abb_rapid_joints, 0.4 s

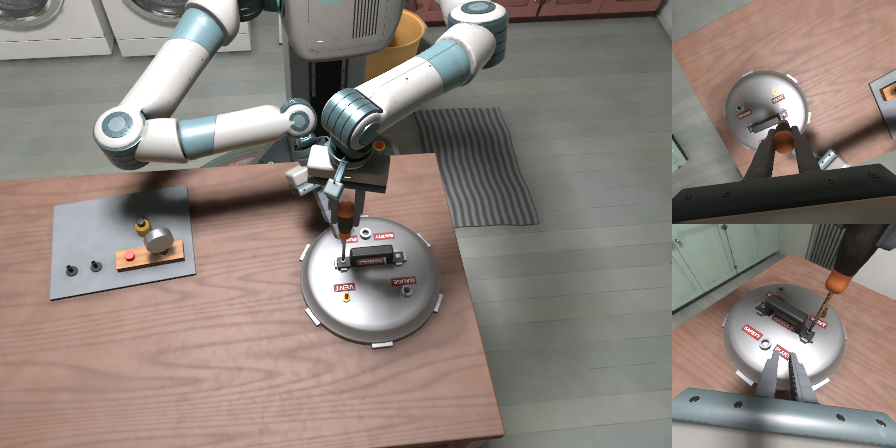R joints 78 44 -84 134 -136 79 70, 588 -116 59, 60 24 -76, 37 -93 0, 18. L joints 109 -9 -94 52 -72 97 39, 661 -134 226, 0 0 -100, -37 -93 -1, 29. Torso joints 574. Base. Camera 1210 -301 1109, -52 14 -85, 22 97 3
T_ROB_R: MoveAbsJ [77.7,43.8,-83.9,134.3,-136.1,79.4,70.2], vmax, fine, tool0;
T_ROB_R: g_MoveTo 18.0;
T_ROB_L: MoveAbsJ [109.1,-8.7,-93.7,51.6,-71.5,96.6,38.9], vmax, fine, tool0;
T_ROB_L: g_MoveTo 28.6;
Set_torso [573.5];
Set_base [0.0,0.0,0.0];

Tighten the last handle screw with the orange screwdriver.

T_ROB_R: MoveAbsJ [77.5,43.8,-84.2,133.9,-135.9,79.1,70.0], vmax, fine, tool0;
T_ROB_R: g_MoveTo 18.1;
T_ROB_L: MoveAbsJ [107.1,-8.3,-89.6,52.0,-75.5,98.5,-18.6], vmax, fine, tool0;
T_ROB_L: g_MoveTo 18.7;
Set_base [0.1,0.0,0.0];
